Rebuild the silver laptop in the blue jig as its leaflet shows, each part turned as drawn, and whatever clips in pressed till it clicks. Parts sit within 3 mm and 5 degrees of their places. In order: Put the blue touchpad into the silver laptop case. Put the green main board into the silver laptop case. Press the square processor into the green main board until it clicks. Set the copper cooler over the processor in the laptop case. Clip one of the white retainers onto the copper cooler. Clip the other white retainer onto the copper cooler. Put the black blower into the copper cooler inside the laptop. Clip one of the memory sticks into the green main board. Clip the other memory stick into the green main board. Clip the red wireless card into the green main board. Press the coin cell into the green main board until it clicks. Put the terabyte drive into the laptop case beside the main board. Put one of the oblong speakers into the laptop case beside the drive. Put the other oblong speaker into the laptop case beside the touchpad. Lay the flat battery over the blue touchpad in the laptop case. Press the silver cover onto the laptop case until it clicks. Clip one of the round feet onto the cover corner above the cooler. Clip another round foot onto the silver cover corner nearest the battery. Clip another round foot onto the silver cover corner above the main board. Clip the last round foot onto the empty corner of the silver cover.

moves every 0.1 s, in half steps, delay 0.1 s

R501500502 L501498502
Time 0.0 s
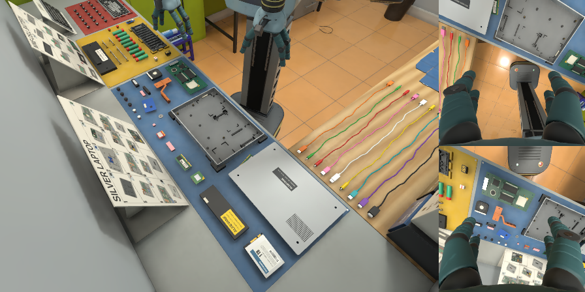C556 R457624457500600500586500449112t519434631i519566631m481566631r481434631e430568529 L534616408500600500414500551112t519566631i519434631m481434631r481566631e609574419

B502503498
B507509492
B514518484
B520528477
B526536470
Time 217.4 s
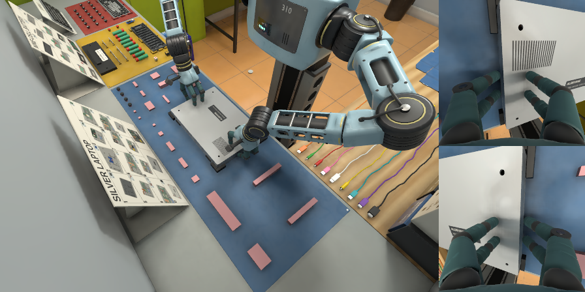C556 R473681425519594473444533576040t519471631i519527631m481527631r481471630e453604511 L516681365480594527445467577040t519529630i519473631m481472631r481530630e592599324

hold
R503514499 L502514501
R503504499r500500502 L502502501r500498501
R503490499 L502490501
R504476498t500499501 L500476500
R504464498 L502464501
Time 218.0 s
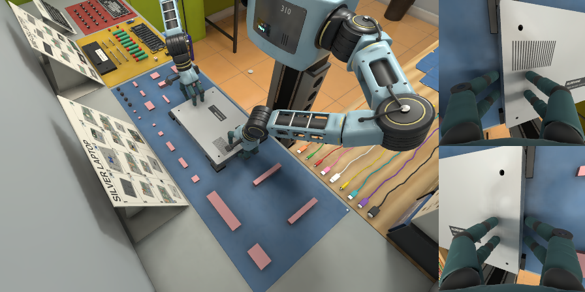C556 R472681425519595474444532576042t519471631i519529631m481529631r481471632e454604511 L516681365481595526444468577041t519529631i519472631m481471631r481529631e592599324

R503458502r500500499 L503458502r500501500
R502460504t500501499 L503462502t500501500
R503474502 L503474502
hold
L500496500
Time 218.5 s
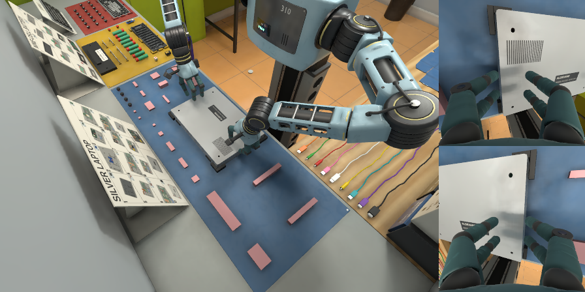C556 R473673425518595475444531577042t519471631i519529631m481529631r481471631e454601512 L517673365482595525444469577041t519529631i519471631m481471631r481529632e594596324

hold
hold
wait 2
L503502499
R503500499
L503502499
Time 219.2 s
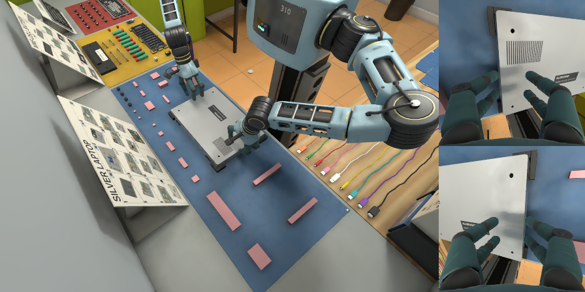C556 R473673425518595475444531577041t519471631i519529631m481529631r481471631e454601512 L516673365482595525444469577042t519529631i519471631m481471631r481529632e594596324

hold
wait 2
Rt500498501i500502501m500502501r500498501
Rt500489502i500511502m500511502r500489502
Rt500476503i500524503m500524503r500476503
Rt500471501i500532500m500532500r500468500
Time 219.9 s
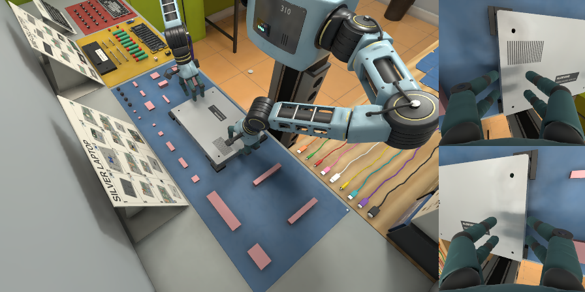C556 R473673425518595475444531577052t519465632i519534632m481534632r481466633e454601512 L517673365482595525444469577042t519529631i519471631m481471631r481529632e594596324

Rt500473498i500528498m500528498r500472498
Ri500518497
hold
hold
hold
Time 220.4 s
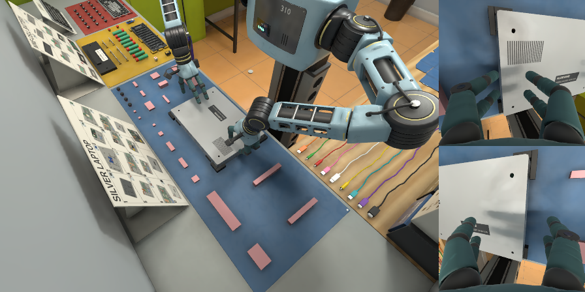C556 R473673425518595475444531577112t519434631i519565631m481565631r481435632e454601512 L517673365482595525444469577042t519529631i519471631m481471631r481529632e594596324

R500490500t500512500i500489500m500489500r500511500 L501488498t500511499i500488500m500488500r500512499
R497480501 L504478493498500499500t500523499i500476500m500476500r500523499
R489468502502500501500t500511499i500489499m500489499r500510499 L515466476495500497500t500533499i500466500m500466500r500534499
R479464503503500502500t500510499i500491499m500490499r500509499 L526460455492500495500t500524501i500471500m500471500r500528500e533480504
R460472503505500503500t500511498i500490499m500490499r500510499 L543464421485500490500t500516499e545482507
R444488502507500504500t500512492i500488495m500488495r500511497 L556474393481500485500e556488509
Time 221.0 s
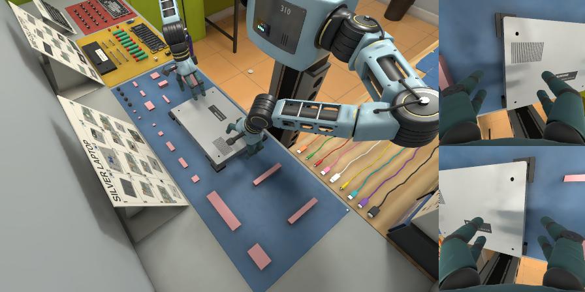C556 R471669425518595476444530577089t519448631i519553631m481553631r481446631e454600513 L518668361483596523444472578101t519560631i519442632m481442632r481558632e597594325

R433500505510500504500t500515486i500488489m500488489r500512490 L565482375476500482500t500503500e555498511
R429504504510500504500t500516484i500483483m500482483r500515485 L569484369474500481500r500501500e554498513
R426504505510500506500t500513486i500485484m500485484r500515483 L566486376476500482500
R426504505510500506500t500509491i500488488m500489488r500512487 L558488393479500484500
R426504505510500506500t500508495i500491492m500492492r500509491 L541492424484500488500
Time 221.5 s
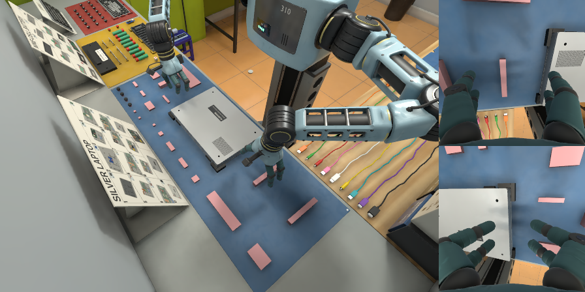C556 R457668425516597482443524578045t519471614i519532617m481531617r481466619e453599511 L532664335494600507442491581112t519566631i519434631m481434631r481566631e610593327

R426504505508500505500t500509498i500492496m500492496r500509495 L524494454
R426504505508500505500t500510499i500491498m500491498r500509497 L513496480493500496500
R426504505510500506500t500506500i500491499m500491499r500510499
R427504506510500506500t500504500i500494499m500494499r500506499e490492468
R427504506510500506500t500500499i500498499m500498499 L502500501
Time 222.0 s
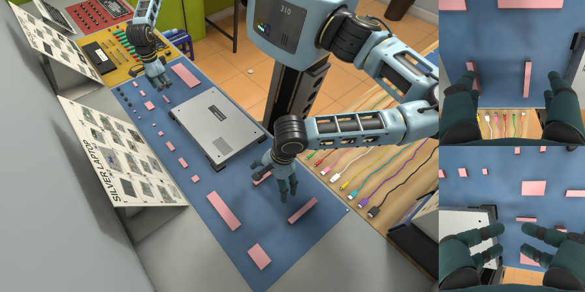C556 R440669426512599489442516580019t519484609i519519610m481519610r481480610e451599505 L537663324500600500441500581112t519566631i519434631m481434631r481566631e613594328

R427504506508500505500t500503498i500496498m500496498r500503498
R426504505510500506500t500501500i500498500m500498500r500502500
R426504505510500506500t500500501
R427506503510500506500t500499501i500500501m500500501
R429516504508500505500
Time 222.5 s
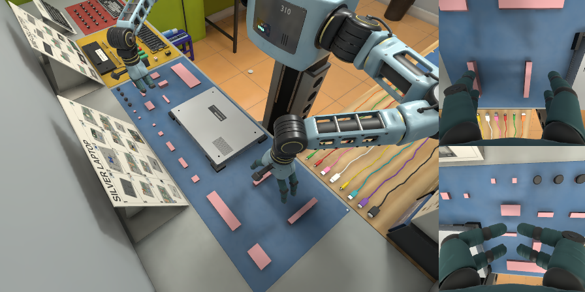C556 R423670428509600497441508581013t519486609i519515609m481515609r481484609e449598497 L537663324500600499441500581112t519566631i519434631m481434631r481566631e613594328

R430528506508500505500
R442542506508500505500
R455550504
R473544502
R487530501501498503500
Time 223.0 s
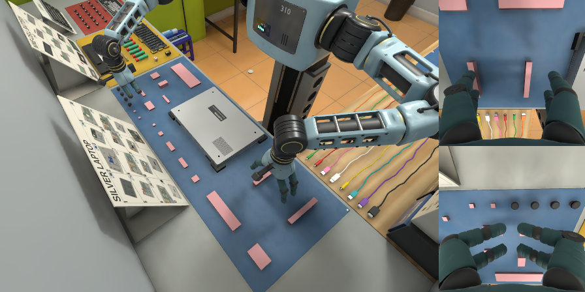C556 R409677429507600503441501581014t519485609i519515609m481515609r481485609e449602487 L537663324500600499441500581112t519566631i519434631m481434631r481566631e613594328

hold
hold
hold
R502500501
hold
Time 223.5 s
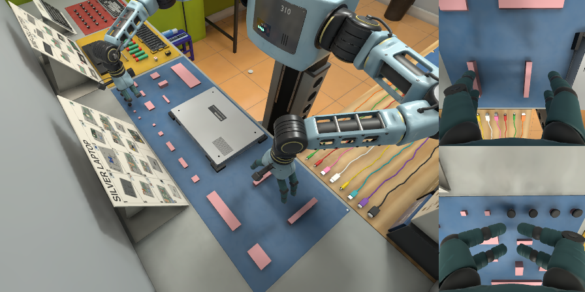C556 R407681429506600504441500580014t519485609i519515609m481515609r481485609e449603485 L537663324500600500441500581112t519566631i519434631m481434631r481566631e613594328

R502502501
R500508500
R498514499502500501500
R498522499
R500526500
R500528500
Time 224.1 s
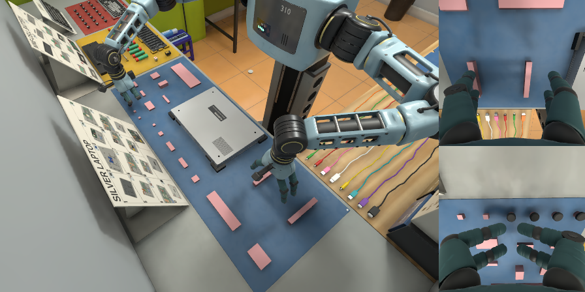C556 R406684428505600505441500580014t519485609i519515609m481515609r481485609e449605483 L537663324500600500441500581112t519566631i519434631m481434631r481566631e613594328

R502528501
R502524501
R502516501
hold
hold
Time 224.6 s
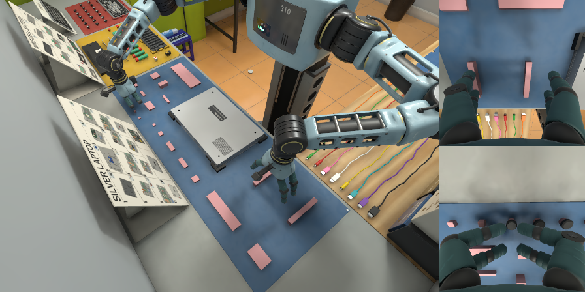C556 R406689428505600505441499580014t519485609i519515609m481515609r481485609e449608481 L537663324500600500441500581112t519566631i519434631m481434631r481566631e613594328

hold
R501500503t500505500i500495500m500495500r500505500
R501502503
Rt500505500i500495500m500495500r500505500
Rt500500499i500499500m500495500r500505500
Rt500499500m500495500r500505500
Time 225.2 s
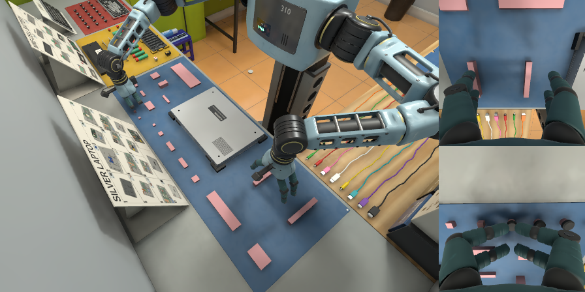C556 R406690428505600505441499580007t519489610i519512610m481510609r481489609e449608481 L538663324500600500441500581112t519566631i519434631m481434631r481566631e613594328

Rm500495500r500505500
Rt500501500i500498499m500499499r500501499
Rt500504498i500495497m500497497r500503497
R502494501
R502490501
R502488501
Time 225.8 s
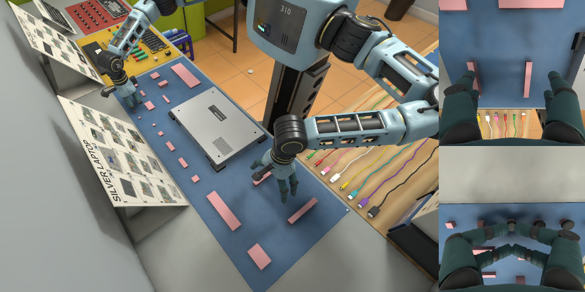C556 R406689428505600505441499580006t519489609i519511609m481506608r481493608e449608481 L538663324500600500441500581112t519566631i519434631m481434631r481566631e613594328

R503484502i500494497m500497498r500503498
R503472502t500504497m500496497r500504497
R506456499i500493496
R518442490t500505497i500492495m500495497r500505497
R537438476
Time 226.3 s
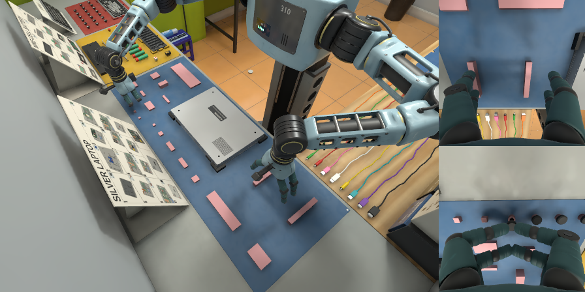C556 R406685428505600505441499580006t519489609i519511610m481506608r481494608e449605483 L537663324500600500441500581112t519566631i519434631m481434631r481566631e613594328

R565448454t500505497i500491494m500494496r500506496
R590462436t500506496i500490493m500494495r500506495e500476488
R609480422e500482467
R617490416
R623498414
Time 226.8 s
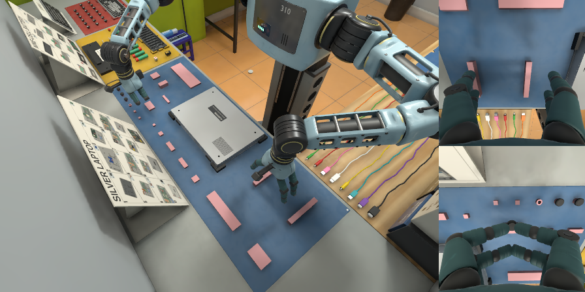C556 R421675417504600505441499580006t519489609i519511610m481505607r481494607e448600482 L537663324500600500441500581112t519566631i519434631m481434631r481566631e613594328

R623498414
R623500414
R624500413
R622500412
R622500412
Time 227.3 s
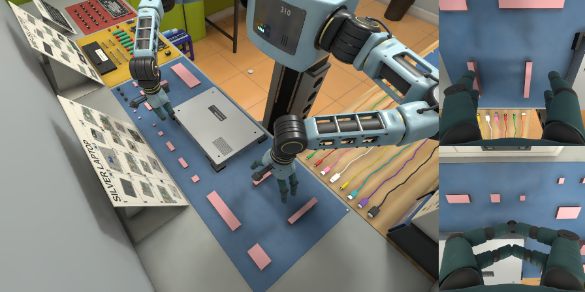C556 R447675397505600505441499581006t519489609i519511610m481505607r481494607e451600469 L538663324500600499441500581112t519566631i519434631m481434631r481566631e613594328

R621500413
R623500414
R623500414
R621500413
R620502415
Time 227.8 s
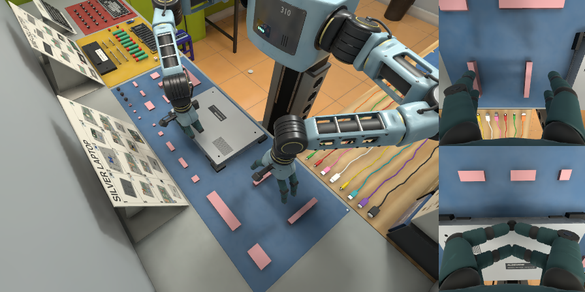C556 R474675377505600505441499580006t519489609i519511610m481505607r481494607e460602448 L538663324500600500441500581112t519566631i519434631m481434631r481566631e613594328

R615506419
R599516433
R576526447
R547526466
R524520484
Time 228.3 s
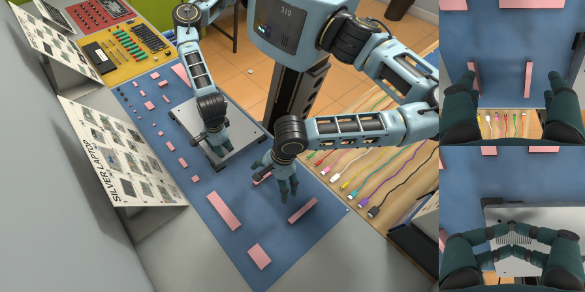C556 R498678360505600506441499580006t519489609i519511610m481505607r481494607e477606430 L538663324500600500441500581112t519566631i519434631m481434631r481566631e613594328

R508510495
hold
Rt500505497i500489492r500506496
R500500504
hold
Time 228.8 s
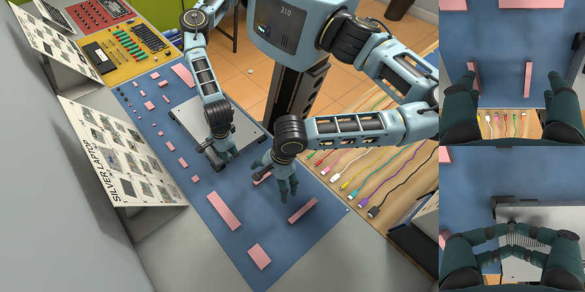C556 R501680358505600505441499580006t519489609i519511610m481505607r481494607e481608428 L538663324500600500441500581112t519566631i519434631m481434631r481566631e613594328

hold
hold
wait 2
R500498504
hold
hold
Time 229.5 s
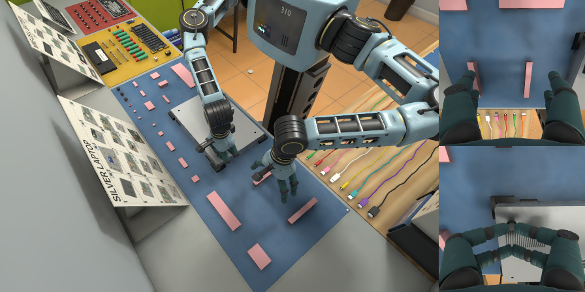C556 R501680358505600505441499580006t519489609i519511610m481505607r481494607e481608428 L538663324500600500441500581112t519566631i519434631m481434631r481566631e613594328

hold
R501500503
R501502503498500499500
R501506503
R500506504
R500506504
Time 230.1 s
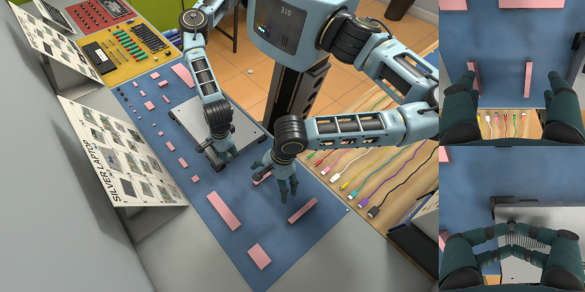C556 R501681358506600504441500580006t519489609i519511610m481505607r481494607e480608429 L538663324500600500441500581112t519566631i519434631m481434631r481566631e613594328

R501506503
R501506503
R501506503
hold
hold
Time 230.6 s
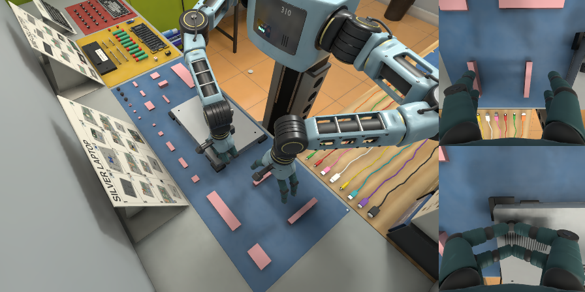C556 R501682358505600504441500580006t519489609i519510609m481505607r481494607e481609429 L538663324500600500441500581112t519566631i519434631m481434631r481566631e613594328

R501506503t500507496i500489492m500493495r500507495
R501512503t500508495i500489491m500492494r500508494
R501516503
R500522504
R500526504
R500524504
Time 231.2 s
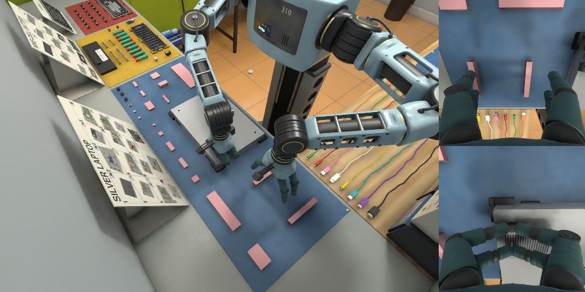C556 R501684358505600503441500580006t519489608i519511608m481505607r481494607e481609428 L538663324500600499441500581112t519566631i519434631m481434631r481566631e613594328

R500524504
R500524504
R500524504
hold
hold
R500510504
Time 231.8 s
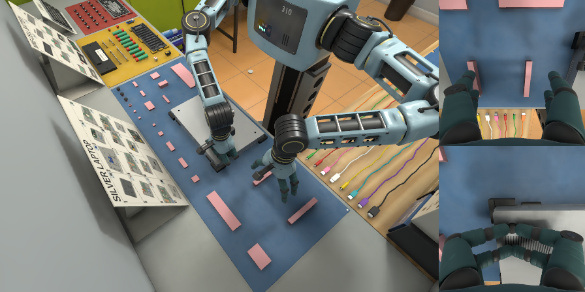C556 R501684358504600503441501580006t519489607i519512606m481505607r481494607e481610428 L538663324500600499441500581112t519566631i519434631m481434631r481566631e613594328

R500498504
R500492504
R501488506
R501488506
R501488506t500508494
